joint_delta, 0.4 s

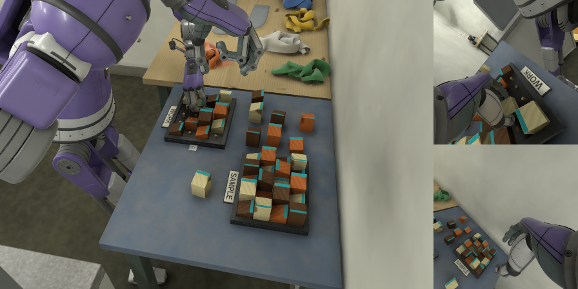R joints 152 86 -97 132 -87 92 -134, 335 -300 410, 0 0 -100, 100 0 0, 51, tips 15 14 124, 24 80 126, 6 80 125, -10 40 66. L joints 95 53 -124 129 -120 24 155, 279 70 39, 23 -6 -97, 25 97 0, 33, tips 16 -23 124, 23 -71 126, 7 -71 126, -10 -43 56. Torso joints 515. Base. Camera 298 -804 730, 3 70 -71, 100 -5 -1

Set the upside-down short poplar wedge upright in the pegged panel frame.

R500500500499500500500499i500500500r500500499 L477500515490498502489485t502479494i499510498m499510497r500500500 B500500500
